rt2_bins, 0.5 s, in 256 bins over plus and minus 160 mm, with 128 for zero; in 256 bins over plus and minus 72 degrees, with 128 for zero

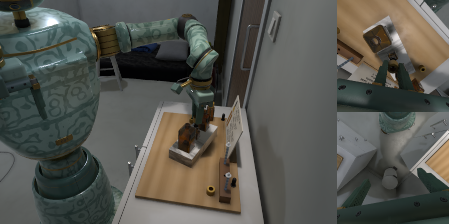R 390 -131 313, 0 0 -100, 0 100 0, 110. L 455 355 136, 0 -1 -100, -91 42 0, 23. Base. Camera 881 -142 600, -62 54 -56, 66 76 0

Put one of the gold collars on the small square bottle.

0 128 128 128 128 128 128 0 128 128 118 128 128 128 254 128 128 128
